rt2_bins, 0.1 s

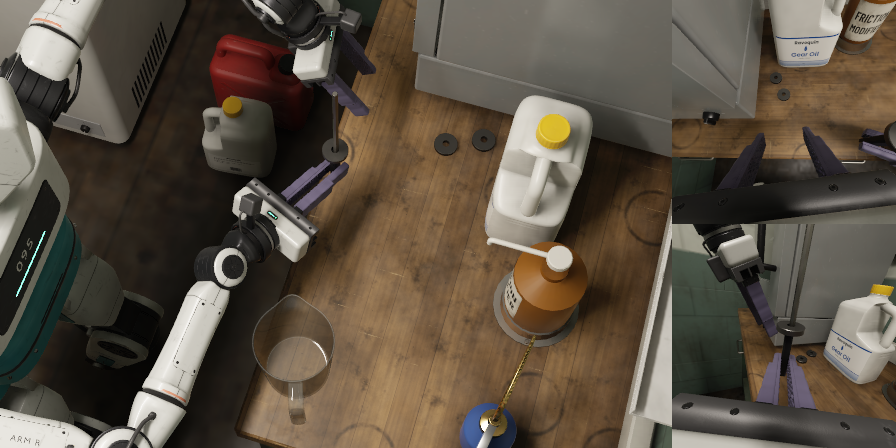R 483 322 130, 39 88 -26, 92 -40 0, 11. L 485 461 141, 46 6 -89, 14 -99 1, 64. Camera 716 -372 1702, -12 36 -93, 95 30 -1

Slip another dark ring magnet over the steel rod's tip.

0 128 128 128 128 128 128 254 144 128 118 127 128 134 127
